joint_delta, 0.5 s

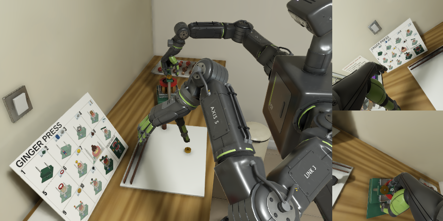R joints 120 70 -115 90 87 -78 41, 484 -443 212, -27 11 -96, 89 -35 -29, 26, tips 15 20 124, 14 79 126, 6 44 74, -10 40 66, -21 39 60. L joints 89 51 -58 121 71 -102 62, 449 194 307, 0 0 -100, -100 0 0, 96, tips 15 12 123, 21 -106 124, 4 -106 125, -13 -107 122, -28 -104 102. Torso joints 440. Base. Camera 385 727 736, 9 -84 -54, -99 -11 -1

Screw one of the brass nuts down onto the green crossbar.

R513536507558485478522497t499500500i502492499m500500500r500500500l500500500 L499502500499500502498500 B500500500
